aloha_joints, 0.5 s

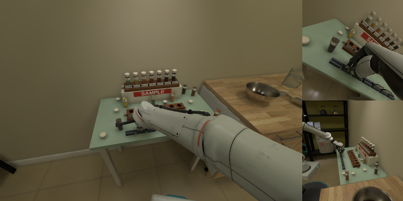R joints -39 -9 130 -42 29 42, 468 290 51, 6 1 -100, 95 31 6, 0, tips 21 57 176, 33 76 178, 9 77 177, -14 57 90, -30 55 81. Torso joints 355. Base. Head 7 38. Camera 26 168 614, 78 10 -62, 13 -99 0
[-0.689, -0.163, 2.273, -0.740, 0.501, 0.726, 0.00, 0.021, 0.057, 0.176, 0.033, 0.076, 0.178, 0.009, 0.077, 0.177, -0.014, 0.057, 0.090, -0.030, 0.055, 0.081, 0.355, 0.000, 0.000, 0.000, 0.131, 0.669]

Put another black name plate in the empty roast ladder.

[-0.629, -0.164, 2.135, -0.576, 0.611, 0.448, 0.00, 0.023, 0.077, 0.170, 0.032, 0.065, 0.174, 0.008, 0.067, 0.174, -0.014, 0.058, 0.084, -0.030, 0.057, 0.076, 0.355, 0.000, 0.000, 0.000, 0.130, 0.669]
